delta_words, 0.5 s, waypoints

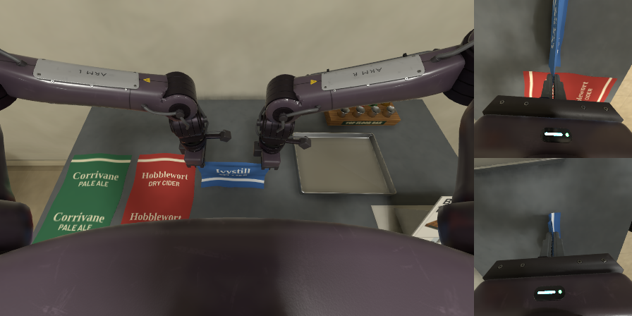R 93 563 274, 0 100 -1, -2 -1 -100, 2. L -116 562 281, 0 100 0, -2 0 -100, 2. Base. Head 0 62. Camera 729, 0 88 47, 100 0 0

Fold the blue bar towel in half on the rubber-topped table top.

R right 1 down 37 away 35 ccw 1 close 1 L right 1 down 38 away 35 tipaway 0 close 2 B500500500 E501500
